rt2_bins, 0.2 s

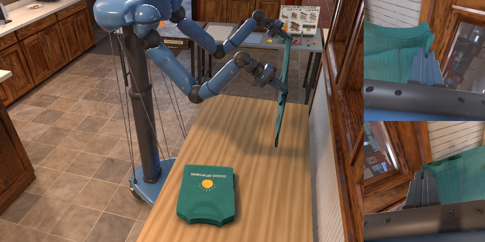R 741 -296 1353, 85 -1 -53, -53 1 -85, 4. L 748 341 1353, 84 -2 -53, 53 -1 84, 4. Base. Camera 686 -1541 2034, -27 77 -58, 95 30 -4

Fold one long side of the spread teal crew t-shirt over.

0 152 128 127 130 126 128 252 152 128 126 127 126 129 251 128 128 128
